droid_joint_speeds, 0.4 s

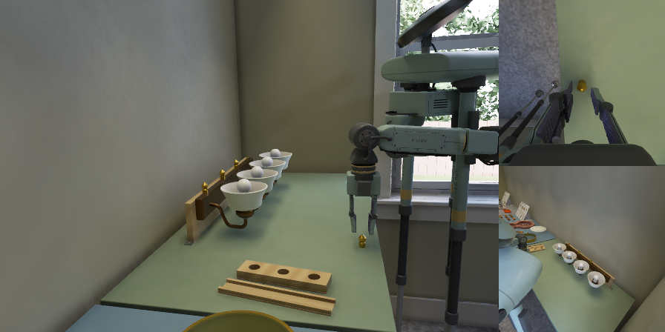R joints -99 96 81 116 81 95 99, 554 283 62, 0 0 -100, 89 -46 0, 32. Torso joints 610. Base. Camera 1082 1165 454, -23 -95 -21, -97 25 -5

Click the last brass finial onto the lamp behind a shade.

[0.00, -0.09, 0.15, 0.04, 0.15, -0.10, -0.01, 0.74, 0.000, 0.000, 0.000, 0.000]
